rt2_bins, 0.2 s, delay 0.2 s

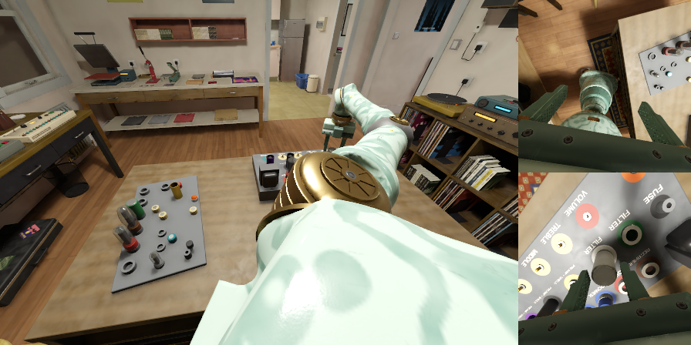R -7 -800 132, 0 -1 -100, -100 7 0, 47. L 410 13 376, 0 0 -100, 0 -100 0, 110. Base. Head -72 39. Camera 74 -74 546, 24 -74 -63, -95 -31 0

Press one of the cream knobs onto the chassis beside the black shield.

0 144 139 158 127 127 136 146 128 128 128 128 128 128 0 128 128 128 128 128
